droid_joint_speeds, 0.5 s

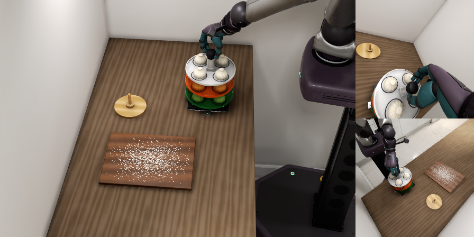R joints -76 34 -69 123 6 19 50, 469 50 216, 0 0 -100, 80 -60 0, 38, tips 15 20 124, 24 73 126, 6 73 126, -10 40 66, -21 39 59. Torso joints 817. Base. Camera 235 1464 1309, 17 -69 -71, -97 -24 0

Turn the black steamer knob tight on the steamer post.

[-0.04, 0.11, -0.05, -0.06, 0.06, 0.14, 0.14, 0.74, 0.000, 0.012, 0.000, 0.000, -0.015, 0.000, 0.000, -0.015, 0.000, 0.000, 0.000, 0.000, 0.000, 0.000, 0.000, 0.000, 0.000, 0.000, 0.000]
